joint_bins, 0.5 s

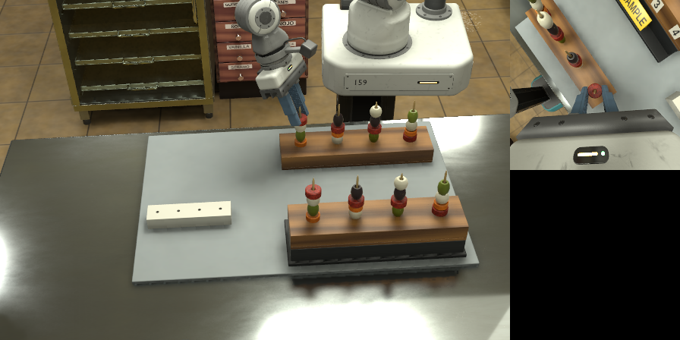R joints 38 19 123 30 47 55, 429 -183 1016, 16 34 -93, 91 -42 0, 25. Torso joints 554. Camera 1651 -162 1930, -75 -7 -65, -6 100 -4

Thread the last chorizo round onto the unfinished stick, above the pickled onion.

128 126 129 127 128 129 84 128
